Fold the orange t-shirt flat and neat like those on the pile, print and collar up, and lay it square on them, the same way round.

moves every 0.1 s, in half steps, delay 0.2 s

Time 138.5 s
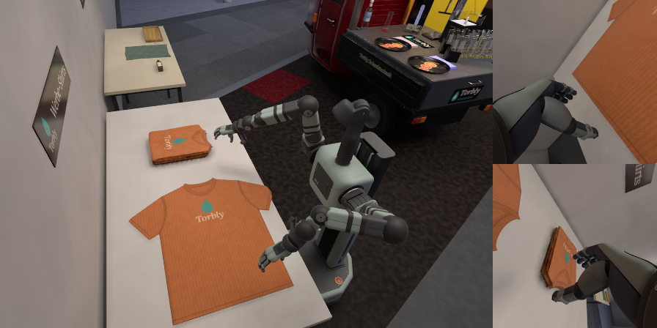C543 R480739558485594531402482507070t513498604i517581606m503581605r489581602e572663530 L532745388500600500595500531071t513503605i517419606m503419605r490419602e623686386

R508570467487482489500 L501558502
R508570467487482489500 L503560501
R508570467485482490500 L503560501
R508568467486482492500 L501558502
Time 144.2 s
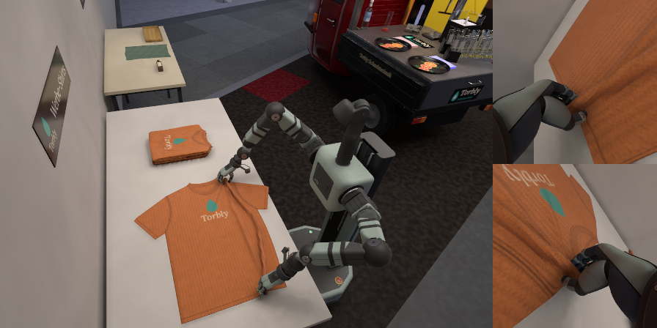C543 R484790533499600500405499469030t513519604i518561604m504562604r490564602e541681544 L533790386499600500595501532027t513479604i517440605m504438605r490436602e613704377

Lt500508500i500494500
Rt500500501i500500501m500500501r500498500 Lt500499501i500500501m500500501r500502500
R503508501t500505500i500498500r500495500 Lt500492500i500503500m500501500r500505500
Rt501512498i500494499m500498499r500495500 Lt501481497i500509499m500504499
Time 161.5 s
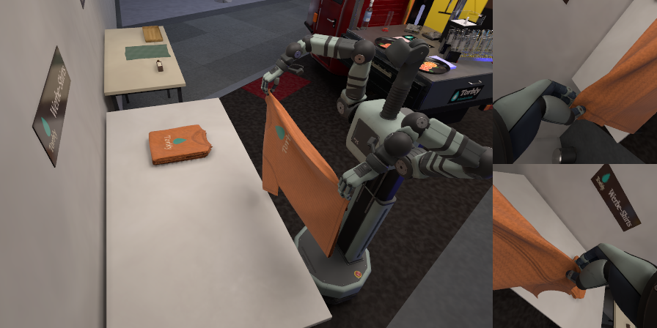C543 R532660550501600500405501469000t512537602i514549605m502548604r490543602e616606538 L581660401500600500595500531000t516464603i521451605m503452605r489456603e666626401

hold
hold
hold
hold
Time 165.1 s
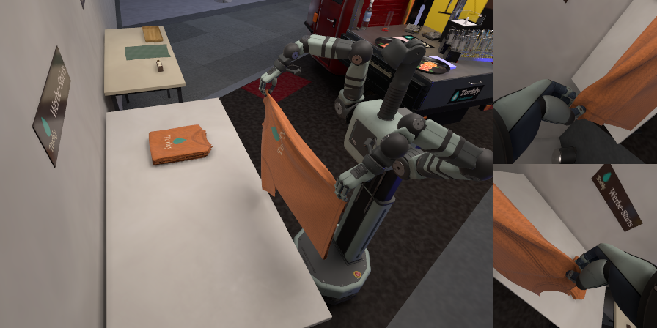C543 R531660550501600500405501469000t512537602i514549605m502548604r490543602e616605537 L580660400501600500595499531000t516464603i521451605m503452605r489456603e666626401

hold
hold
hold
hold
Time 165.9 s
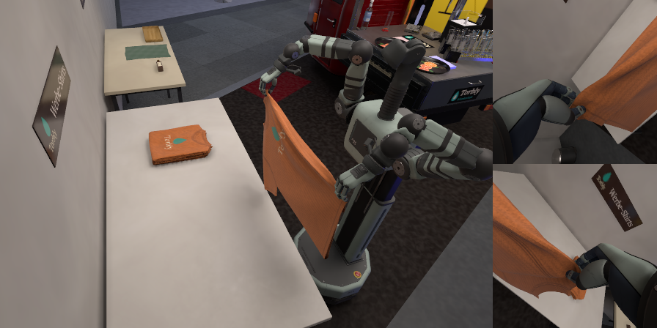C543 R531660550501600500405501469000t512537602i514549605m502548604r490543602e616605537 L580660400501600500595499531000t516464603i521451605m503452605r489456603e666626401

R493500500 L493500500
R482502497499500503500 L481500495
R470506492 L469504491
R462510490 L462510490499500503500
R457518490 L458518488
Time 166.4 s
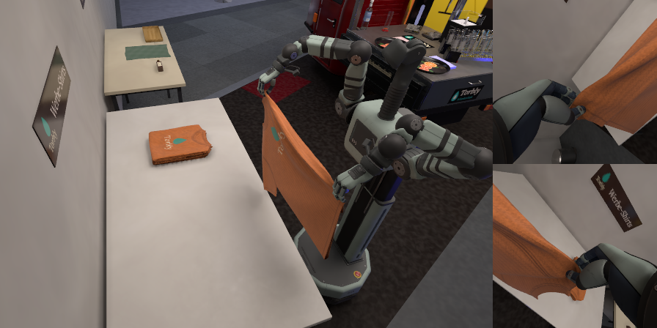C543 R528660549500600500405500469000t512537602i514549605m502548604r490543602e615606538 L577660399501600500595499531000t516464603i521451605m503452605r489456603e664625401

R456522489498500501500 L455522487
R453530488499500505500 L454528485498500504500
R453536488496500509500 L454536485496500509500
R453542488495500512500 L453542484495500512500
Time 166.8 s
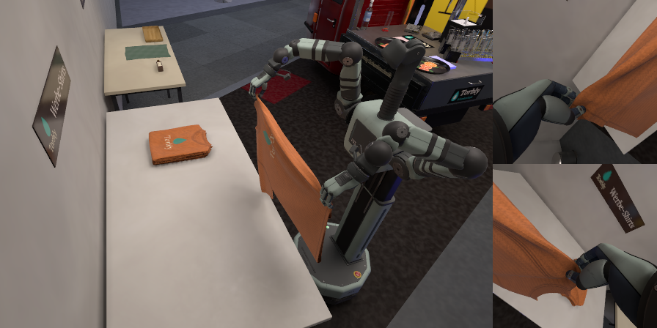C543 R518665546500600500405500469000t512537602i514550605m502548604r490543602e607607538 L567665396500600500595500531000t516464603i521451605m503452605r489456603e657625401

R455546487495500512500 L456544484498500513500
R456548489495500512500 L458546483498500513500
R459546489495500512500 L459546485495500512500
R459546489496500514500 L458546488495500512500
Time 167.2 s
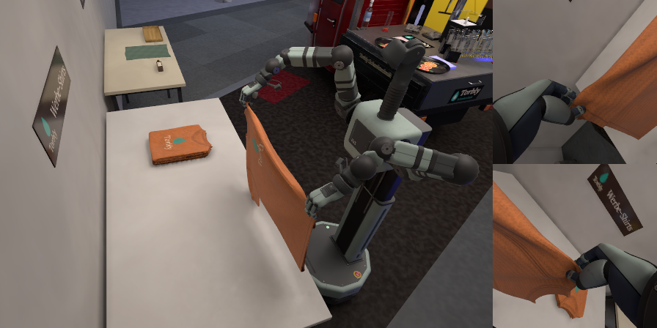C543 R506675542491600497405490469000t512537602i514550605m502548604r490543602e596612537 L555675392491600497595509531000t516464603i521451606m503452605r489456603e651630398

R459546489496500514500 L459544489495500512500
R461546488495500512500 L461544488495500512500
R461546488497502511500 L461546488495500512500
R461546488497502511500 L461546488496500514500
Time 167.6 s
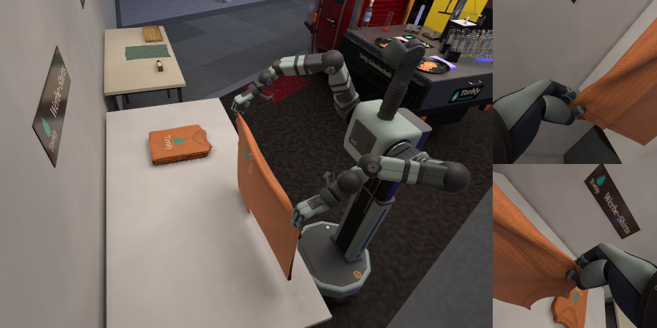C543 R498684540483598494407482469000t512537602i514550605m502548604r490543602e590616537 L547684389484599494594517531000t516464603i521451606m503452605r489456603e647634396

R459546489495500512500 L460544487496500514500
R459546489495500512500 L460546487495500512500e464534491
R459546489495500512500 L459546489495500512500e464536494
R462546490495500512500 L459546489497500511500
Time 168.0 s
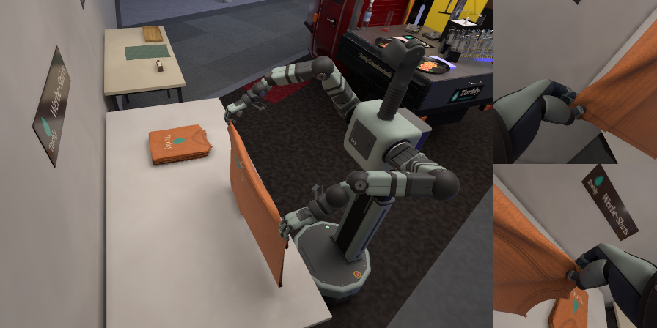C543 R488694536476597492408474470000t512537602i514550605m502548604r490543602e582622536 L538694386475597492592526530000t516464603i521451606m503452605r489456603e642639394

R461546488495500512500 L459544489497500511500
R459544489495502512500 L461544488495500512500
R461546488495500512500 L461546488495500512500
R461546488495500512500 L461546488495500512500
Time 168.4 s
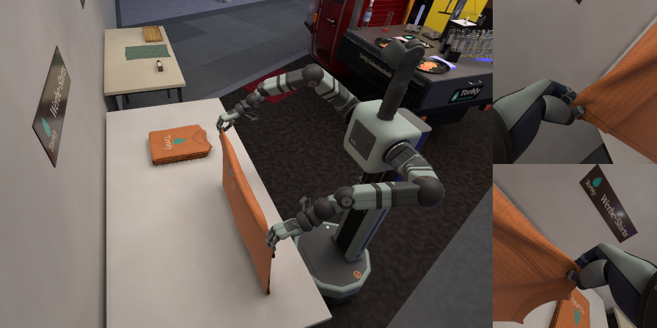C543 R477705533467594489411465471000t512538602i514550605m502548604r490543602e572633537 L527705382467594489589535529000t516464603i521451606m503452605r489456603e633648393

R461546488495500512500 L459544489496500514500
R459546489495500512500 L461544488496500514500
R461544488495500512500 L461546488495500512500
R464542491496502514500 L463544489495500512500
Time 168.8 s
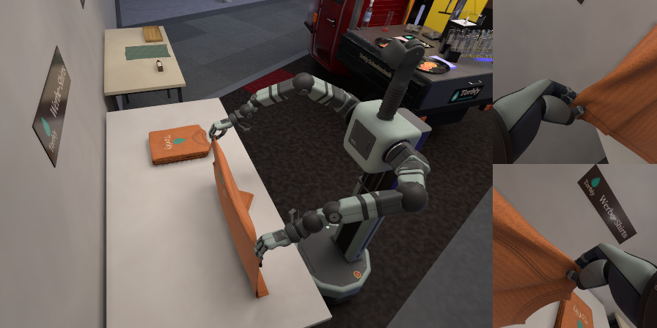C543 R469714530460591486414458472000t512538602i514550605m502548604r490543602e566641537 L519714380460591487586542528000t516464603i521451606m503452605r489456603e627654394

R467538492496502514500 L466540490497500511500
R471534494497500511500 L472532491497500511500
R475528494497500511500 L475526494495500512500
R484522496495500512500 L481520495496500514500
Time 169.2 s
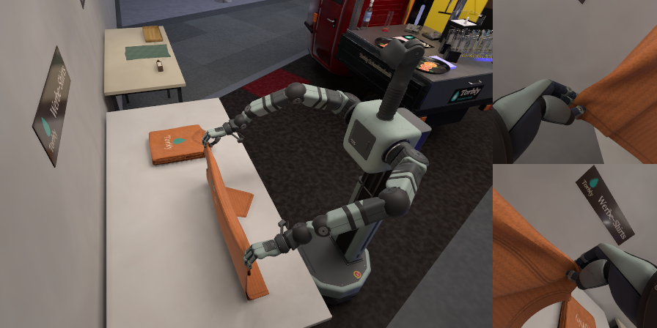C543 R460724527452586484418449473000t512538602i514550605m502548604r490543602e560655539 L509724377452586484582550527000t516464602i521451606m503452605r489456603e618665397

R489516497495500512500 L488516495495500512500
L496508498
R500500500 L503502501499500503500
hold
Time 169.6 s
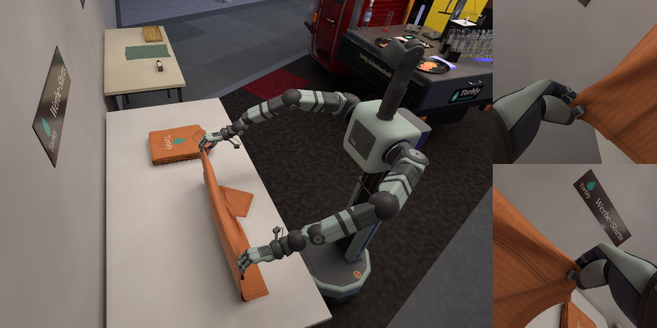C543 R456728526446582482422443474000t512538602i514550605m502548604r490543602e558662540 L505728375446582482578557525000t516464602i521451606m503452605r489456603e615671398

hold
hold
hold
R504498502
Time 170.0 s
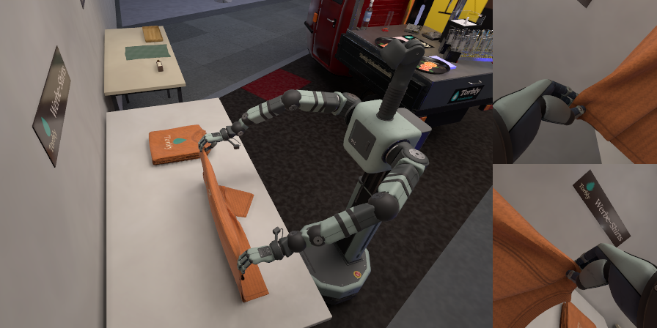C543 R456728526446582482422443474000t512538602i514550605m502548604r490543602e558662540 L506728375445582482578557525000t516464602i521451606m503452605r489456603e615671398

hold
hold
L505496501
R504496502
hold
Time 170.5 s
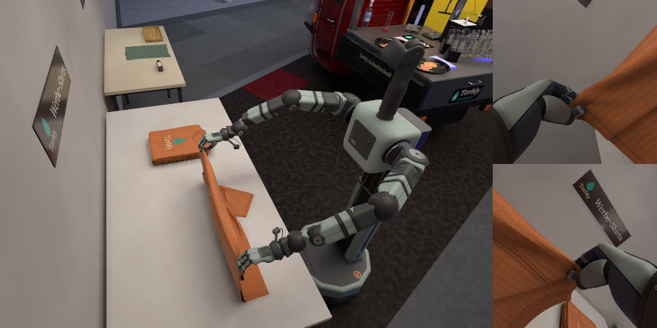C543 R456728526446582482422443474000t512538602i514550605m502548604r490543602e558662540 L506728375446582482578557525000t516464602i521451606m503452605r489456603e615671398

hold
hold
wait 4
R512502505 L512502505
R520506507 L521506508
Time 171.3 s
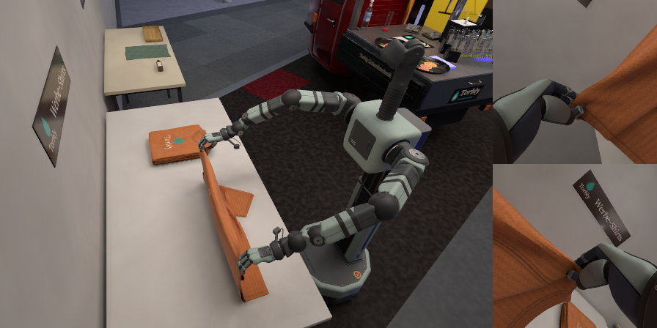C543 R456728526446582482422443474000t512538602i514550605m502548604r490543602e558662540 L506728375446582482578557525000t516464602i521451606m503452605r489456603e615671398

R531510509 L532510511
R538516513e503498489 L539514512
R543522514 L545522513e524510481
R546528515 L548528514
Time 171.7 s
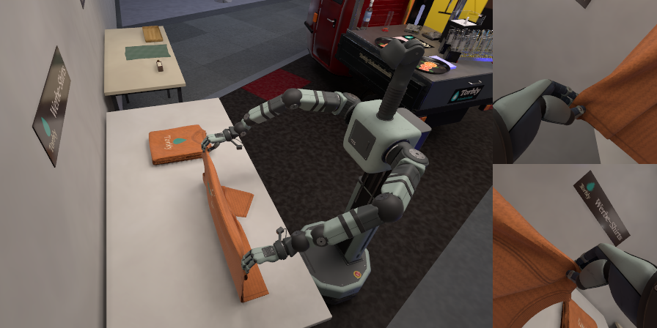C543 R461730528446582482422443474000t512538602i514550605m502548604r490543602e558660539 L510730377446582482578557526000t516464602i521451606m503452605r489456603e617670396

R547532516 L550534517
R547538516 L548536518
R547540516 L548538518
R547540516 L547540516
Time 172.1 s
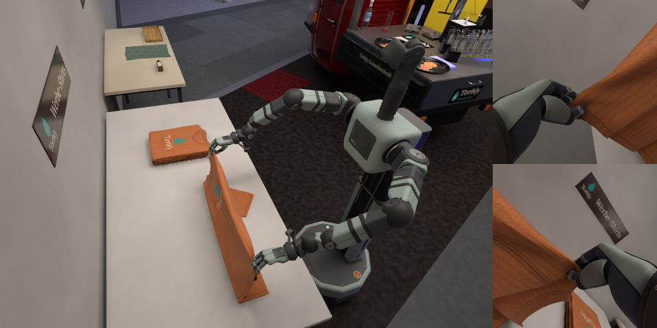C543 R470736530446582482422443474000t512538602i514550605m502548604r490543602e559659537 L520737380446582482578557526000t516464602i521451606m503452605r489456603e623671392

R547542516 L550542517
R547546516 L549544515
R547548516 L547546516
R544546516 L547546516
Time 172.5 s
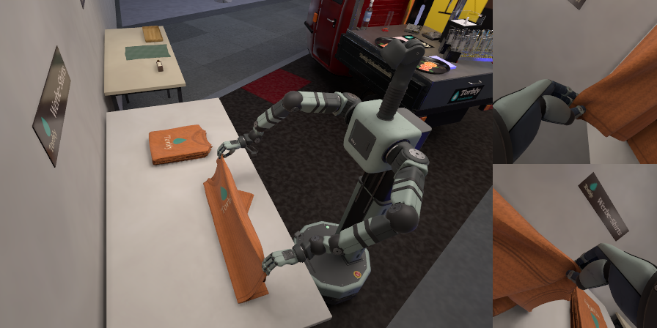C543 R479746533446582482422443474000t512538602i514550605m502548604r490543602e559662536 L530746383446582482578557526000t516464602i521451606m503452605r489456603e627674390

R544548516 L547548516
R544548516 L545548517
R542548517 L544548516
R542548517 L544548516
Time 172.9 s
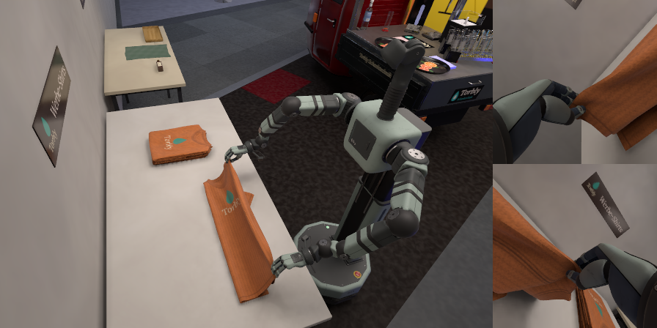C543 R488756536446582482422443474000t512538602i514550605m502548604r490543602e558668536 L539756386446582482578557526000t516464602i521451606m503452605r489456603e629678389

R540548516 L541548515e500540504
R539548514 L541548515e503542505
R536546514 L539544514
R535542512 L536542514
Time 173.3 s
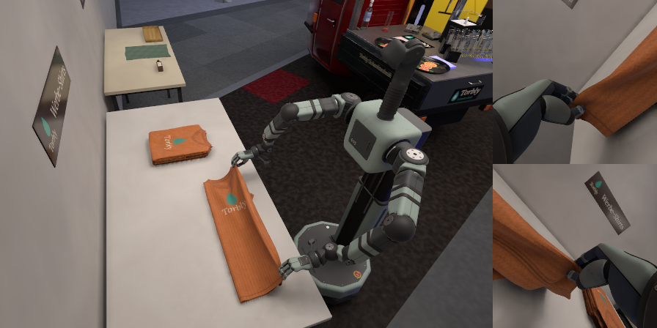C543 R497767539446582482422443474000t512538602i514550605m502548604r490543602e557677536 L548767389446582482578557526000t516464602i521451606m503452605r489456603e630685389

R530540512 L532540511
R528536512500502500500 L529536510
R522530510 L524530509
R517524506 L518524508
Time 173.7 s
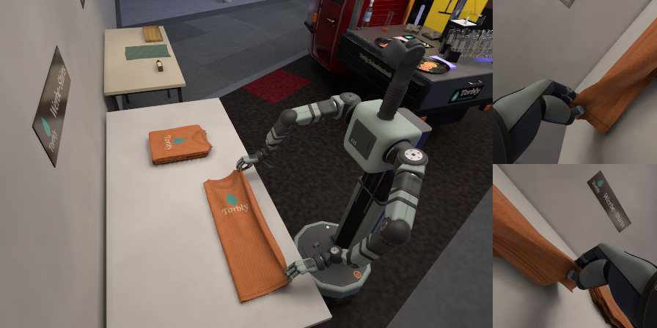C543 R503776541446582482422443474000t512538602i514550605m502548604r490543602e558685537 L555776391446582482578557526000t516464602i521451606m503452605r489456603e630693391

R509512504 L512512505
hold
hold
L501498502
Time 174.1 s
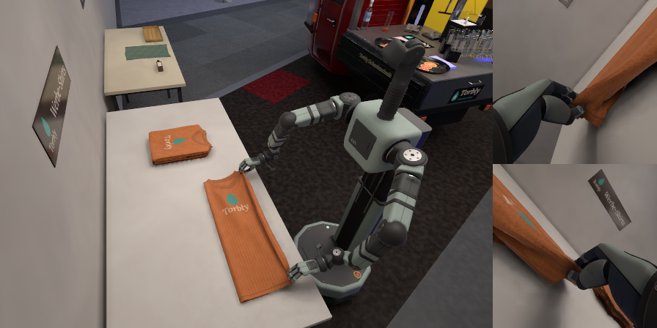C543 R506780542446582482422443475000t512538602i514550605m502548604r490543602e558690538 L558780392446582482578557526000t516464602i521451606m503452605r489456603e629698392

hold
hold
L501498502
L500498500
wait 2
L501498502
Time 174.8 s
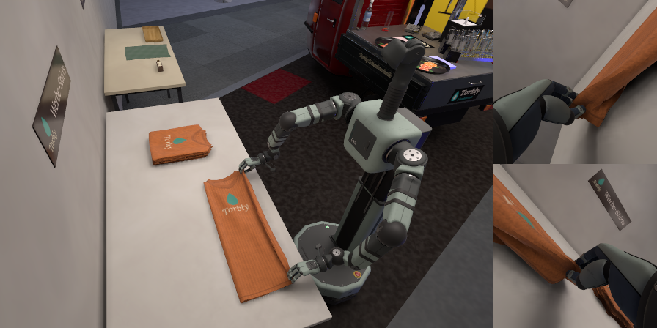C543 R506780542446582482422443475000t512538602i514550605m502548604r490543602e558690538 L558781392446582482578557526000t516464602i521451606m503452605r489456603e629698392

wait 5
R509502504 L508500505
R516506507 L513504506
R518508508501500497500 L516508507501500497500
R516506507 L515506505
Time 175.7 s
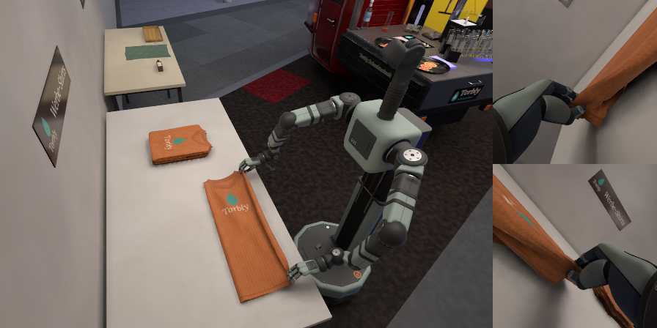C543 R506780542446582482422443475000t512538602i514550605m502548604r490543602e558690538 L558781393446582482578557526000t516464602i521451606m503452605r489456603e629698392

R517508506 L515506505
R517508506501500497500 L515508505501500497500
R517508506 L516508507
R517506506 L515506505
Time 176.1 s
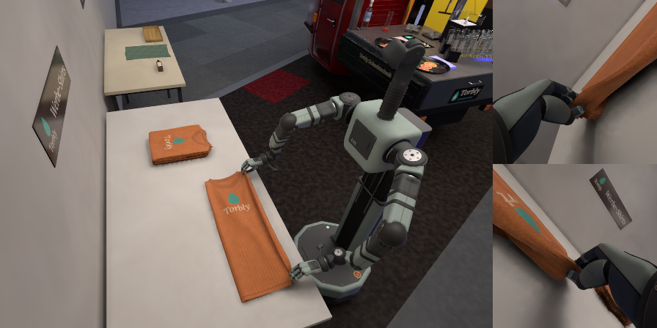C543 R510783543447583483421444474000t512538602i514550605m502548604r490543602e559692537 L561783394447583483579556526000t516464602i521451606m503452605r489456603e630699392

R518508508501500497500 L515506505501500497500
R517506506 L513506506
R517508506 L513506506
R516508507501500497500 L513506506501500497500
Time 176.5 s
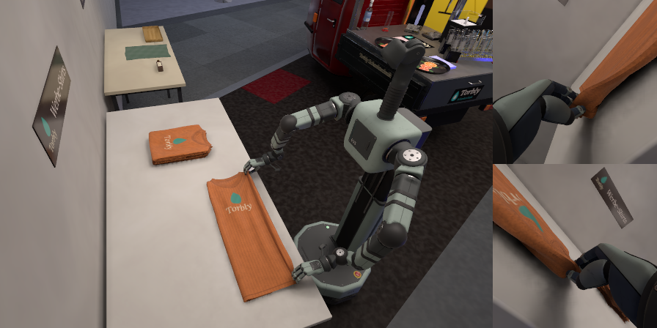C543 R513784544448584483420446474000t512538602i514550605m502548604r490543602e559693537 L564784394449584483580554526000t516464602i521451606m503452605r489456603e630700392

R510504506 L509502504
L505500501
hold
hold
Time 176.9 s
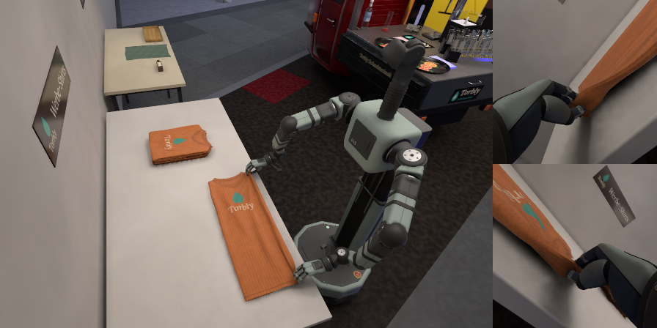C543 R516786545450585483419447474000t512538602i514550605m502548604r490543602e560694536 L566786395450585484581553527000t516464602i521451606m503452605r489456603e631700392

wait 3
R508500502 L506500506
R515502503 L510502508
R516502504 L511502507
R511502503t504521489 L510500506
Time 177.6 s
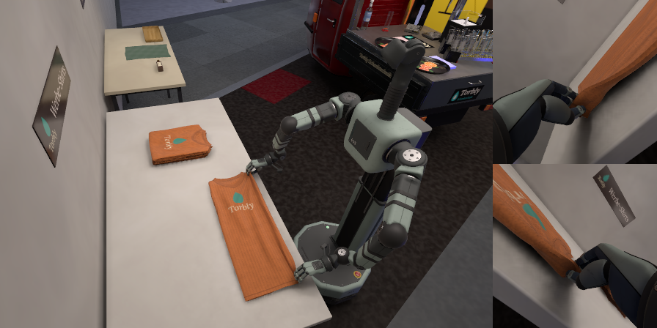C543 R517786545450585483419447474000t512538602i514550605m502548604r490543602e560694536 L566786396450585484581553527000t516464602i521451606m503452605r489456603e631700392

Rt503515493i503485494m501495498r500502500 Lt500483492i496514494m501506497r500499500
R504500502t501502500i503493498m501499500r500505501 Lt498496499i497506498m500502499r500496500
Rt500488503i503503500m501506501r500510500 Lt497509502i498497500m500495501r501493499
Rt499486503i502505500m501507501r500510500 Lt498512502i499495500m500493501r500490500
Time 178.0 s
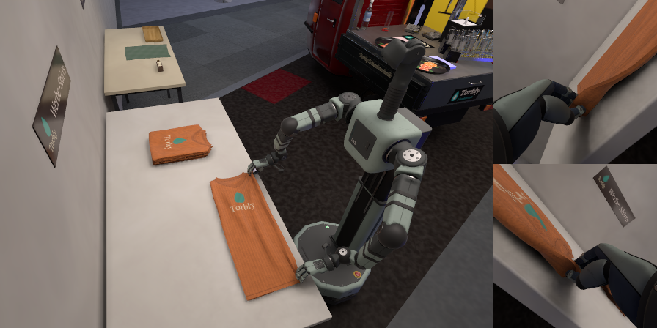C543 R518786545450585483419447474000t513538602i515550605m503548605r490544602e560695535 L568787396450585484581552527000t515464603i519450606m504452605r489456603e631701393

Rt499486502i501506500m500507500 Lt498513501i499494499m500493500
Rt500493500i500503500m500503500 Lt499507501i500496500m500497500r500495500
Rt500498500 Lt500502500i500499500
Ri500501500r500501500 Lt500501500i500499500m500499500r500498500
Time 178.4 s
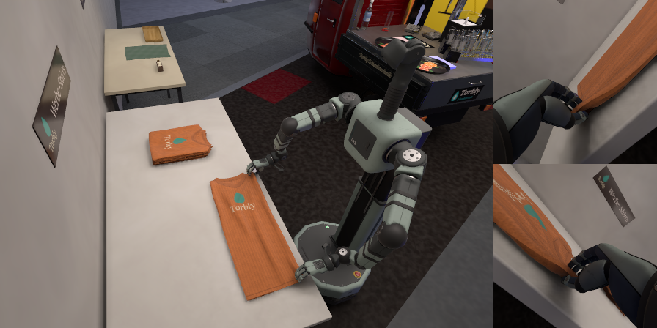C543 R519786546450585483419447474018t512524605i518554605m504555605r490554602e560696535 L568787396450585484581553527018t512476604i517446605m503445605r489446602e631701393

Rt500497500i500504500m500504500r500504500 Lt500503500i500496500m500497500r500495500
R501498502r500504500 L501496502i500496500r500496500
Rm500503500
Lm500499500
R506496503 L508496505
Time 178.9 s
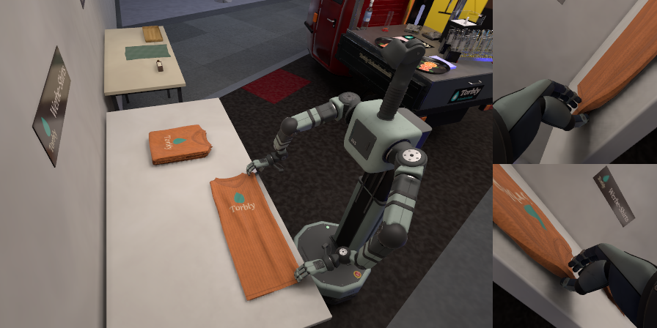C543 R519786546450585483419447474024t512521605i518558605m503558605r489558602e560696535 L568786396450585484581553527024t512479605i518442605m503442605r489442602e631701393

R512494505t500499500i500501500m500501500r500501500 L513494506m500499500r500499500
R520490507 L520490507t500501500i500499500m500499500
R526488508t500498500i500501500m500501500r500501500 L526488508
R530484512i500502500m500502500r500502500 L529482510t500502500i500498500m500498500r500498500
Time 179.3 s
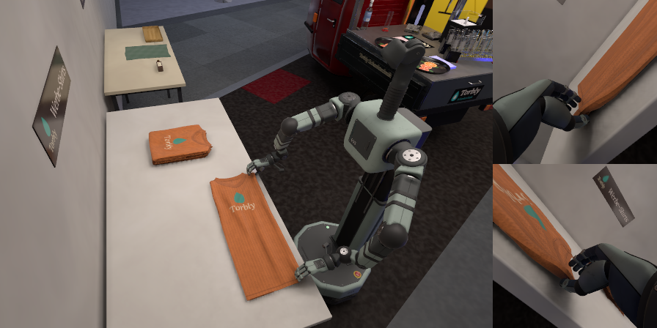C543 R520786546450585483419447474026t512520604i518559605m503559605r489559602e560695535 L569786397450585484581553527026t512480605i518441605m503441605r490441602e631701392

R533480513 L533478513i500499500m500499500r500499500e520498491
R536472514t500497500i500503500m500503500r500503500 L536470514t501504500i500497500m500496500r500497500e530492484
R535464512t500498500i500501500m500501500r500501500 L535464512t501501500i500499500m500499500r500499500e542488480
R532454511t500495500i500504500m500504500r500504500 L529452510499500503500t500504500i500496500m500496500r500496500e553482476
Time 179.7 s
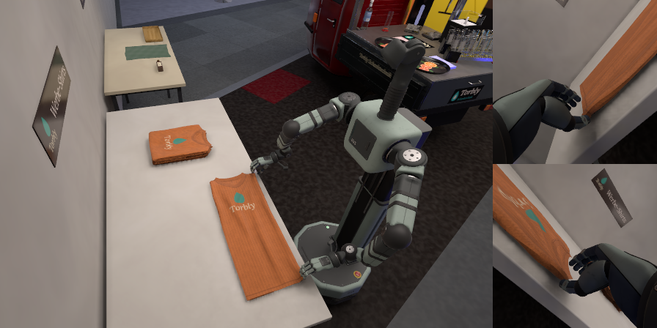C543 R525783548450585483419447474030t512518604i518561605m503561605r489561602e562696530 L574783399450585484581552527029t512481605i518439605m503440606r489439602e634699390

R525446511t500498500i500501500m500501500r500501500 L526444508t500501500i500499500m500499500r500499500e562476475
R518438508t500496500i500504500m500504500r500504500 L518438508t500504500i500496500m500496500r500496500e556464476
R513440506t501496500i500504500m500504500r500504500 L513438506t500505500i500496500m500496500r500496500
R506462503e511484475 L508460505
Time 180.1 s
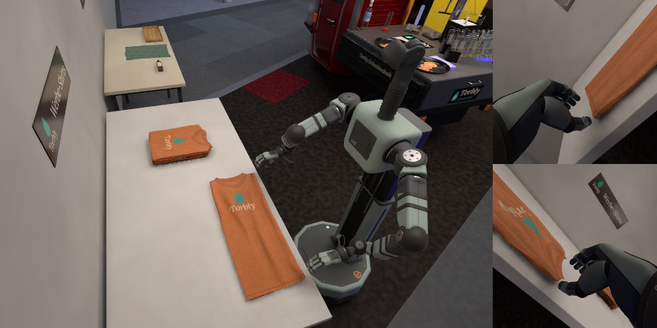C543 R532774550450585483419447474037t512515604i518564605m503564605r489564602e566695521 L581774401450585483581553527036t512484605i518436605m503436606r489436602e645696386

R502486503e501488495 L503484505
Rt500499500 L500498504
hold
hold
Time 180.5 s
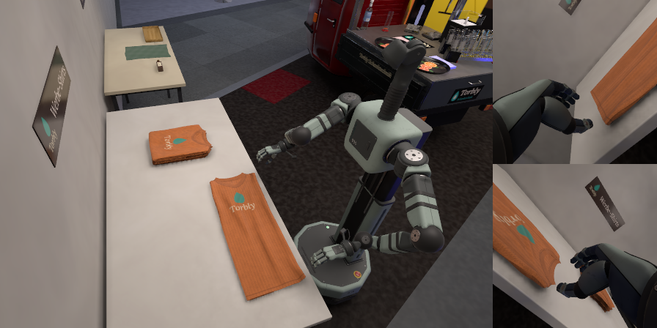C543 R533765550450585483419447474044t513511604i518567605m503568605r489568602e569693515 L583765401450585483580553527044t512489605i518433605m503433606r489432602e652690383

hold
hold
L503500501
hold
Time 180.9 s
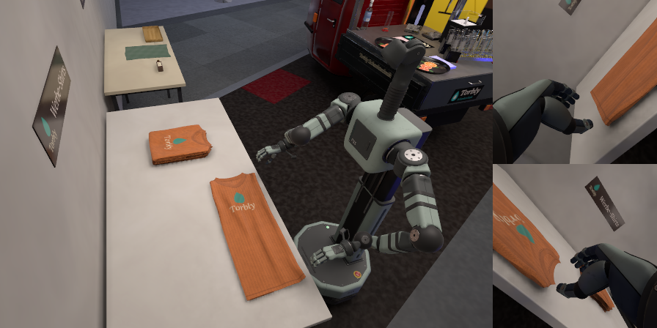C543 R533765550450585483419447474044t513511604i518568605m503568605r489568602e569693515 L582765401450585483580553527044t512489605i518433605m503432606r489432602e651691383

hold
L502498503
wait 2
R504500502503498501500
R508502505507496500500
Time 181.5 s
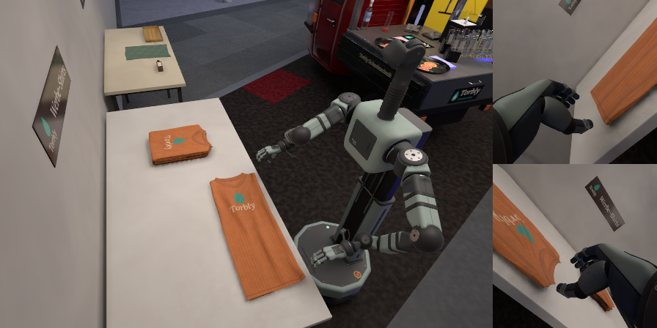C543 R533765550450585483419447474044t513511604i518568605m503568605r489568602e569693515 L583766401450585483580553527044t512489605i518433605m503432606r489432602e651691383

R513504506513494502500
R517506509520492502500e500494500
R522508510524488502500e498492501
R526510513529484502500e501498497
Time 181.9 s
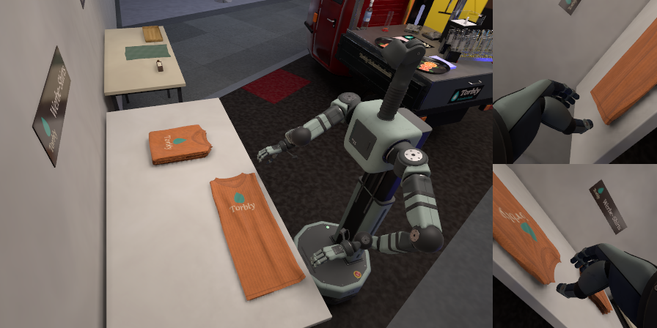C543 R536766551449586489421449466044t513511604i518568605m503568605r489568602e570693515 L583766401450585483580553527044t512489605i518433605m503432606r489432602e651691383

R530510512533482501500e501500497
R535510512539478503500e502500496
R539508512543472502500e502498496
R543510510546468503500e504502495
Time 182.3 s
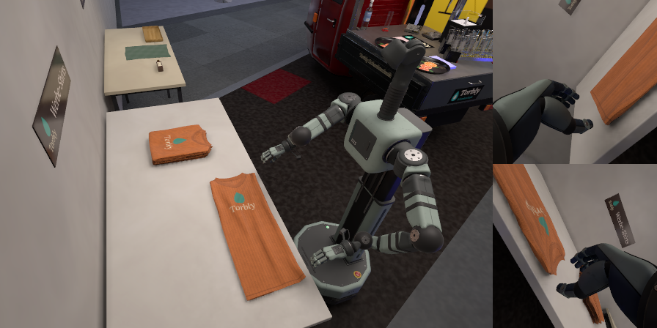C543 R540768554449586501427457447044t513511604i518568605m503568605r489568602e570693514 L583766401450585483580553527044t512489605i518433605m503432606r489432602e651691383

R540512504551464504500e502496496
R528522497558458508500e495490503
R501530486558460515500e487482513
R472534472550466522500e480478521
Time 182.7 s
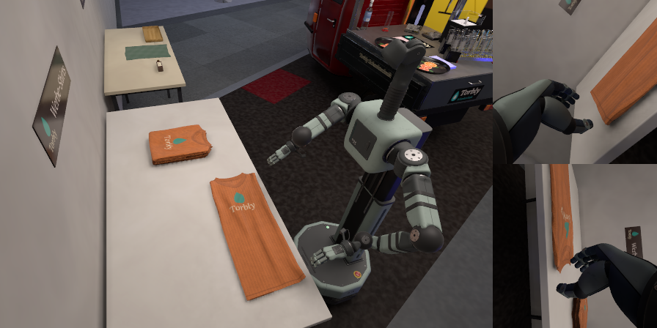C543 R548771555444580519444480420044t513511604i518568605m503568605r489568602e570692514 L583766401450585483580553527044t512489605i518433605m503432606r489432602e651691383

R452532461545472525500
R438524453541478527500
R425514444541482527500
R413504435540488525500
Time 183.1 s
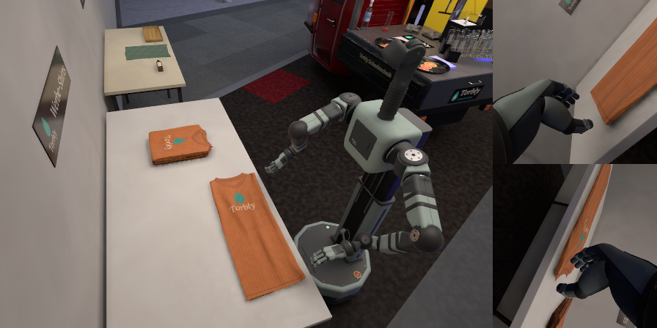C543 R539777548425558532467508406044t513511604i518568605m503568605r489568602e565686520 L583766401450585483580553527044t512489605i518433605m503432606r489432602e651691383

R402496421535498519500e479462536
R401494412519512505500e478456538
R414492409497524488500e484462528
R433490410480530474500e491468519
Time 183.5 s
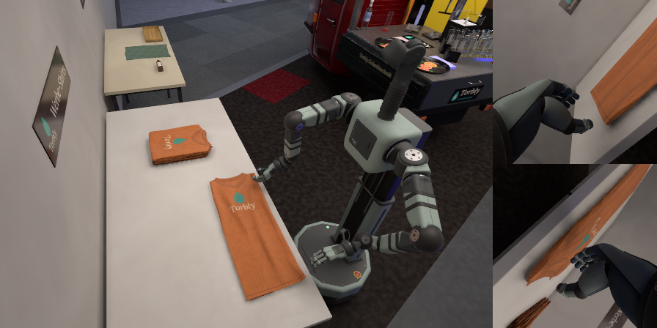C543 R521777534418539541467526409045t513511604i518568605m503568605r489568602e561681525 L583765401450585483580553527044t512489605i518433605m503432606r489432602e651691383

R445482411470532469500e492470521
R454472414465532468500e495470519
R457458416464530466500e495472519
R460446417463526464500e495474519
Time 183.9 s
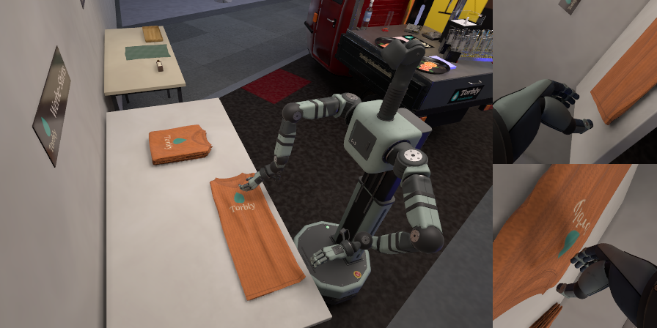C543 R508775515437559550452520415045t513511604i518568605m503568605r489568602e559673531 L583766401450585483580553527044t512489605i518433605m503432606r489432602e652691383

R465434421464522466500e498472520
R471424427463520469500e497476523
R477420434464516470500e497480523
R480416442465512472500e498482520
